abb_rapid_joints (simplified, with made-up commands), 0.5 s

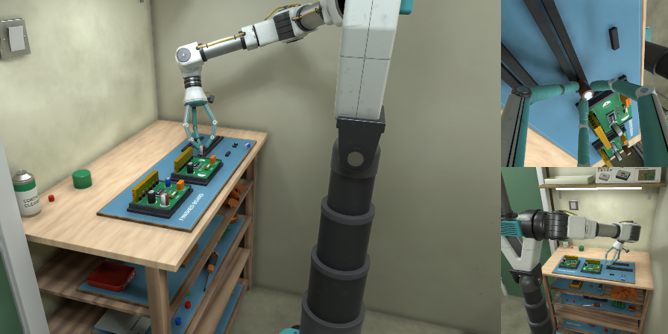R joints 65 55 -84 74 107 -82 -113, 509 -365 45, -28 38 -88, -53 70 47, 19, tips 0 -16 199, 15 7 198, -15 7 198. Torso joints 480. Base. Camera 17 828 567, 23 -88 -42, -96 -27 3
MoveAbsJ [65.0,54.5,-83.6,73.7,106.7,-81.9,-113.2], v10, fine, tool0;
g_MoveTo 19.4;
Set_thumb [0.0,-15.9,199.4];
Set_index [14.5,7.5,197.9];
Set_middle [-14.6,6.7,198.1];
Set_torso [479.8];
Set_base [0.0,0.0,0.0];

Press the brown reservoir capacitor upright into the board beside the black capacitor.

MoveAbsJ [64.7,54.3,-83.5,73.4,106.6,-81.7,-113.4], v10, fine, tool0;
g_MoveTo 4.6;
Set_thumb [0.0,-16.0,199.5];
Set_index [7.7,5.8,195.5];
Set_middle [-7.6,5.6,195.7];
